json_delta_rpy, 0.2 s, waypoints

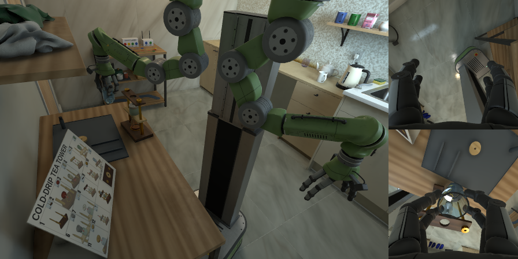R 226 -571 307, 1 -1 -100, 12 -99 1, 41, tips 19 -28 146, 18 29 146, -18 29 146, -18 -29 146. L 53 463 238, 0 0 -100, 67 -74 0, 126, tips 18 74 147, 18 -74 147, -18 -74 147, -18 74 147. Base. Camera 722 396 791, -65 -51 -57, -65 76 7

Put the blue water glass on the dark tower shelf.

{"right": {"position": {"x": -51.1, "y": 7.6, "z": 18.0}, "rotation": {"roll": 0.3, "pitch": 0.7, "yaw": -6.5}, "grip": 0.21, "thumb": {"thumb_x": -0.3, "thumb_y": 9.3, "thumb_z": -2.6}, "index": {"index_x": 0.0, "index_y": -14.8, "index_z": -3.9}, "middle": {"middle_x": 0.0, "middle_y": -14.9, "middle_z": -3.9}, "ring": {"ring_x": 0.0, "ring_y": 15.5, "ring_z": -4.1}}, "left": {"position": {"x": -0.1, "y": 0.2, "z": -0.1}, "rotation": {"roll": -0.1, "pitch": 0.0, "yaw": 0.0}}, "base": {"forward": -0.1, "left": -0.1, "turn_left": 0.0}}
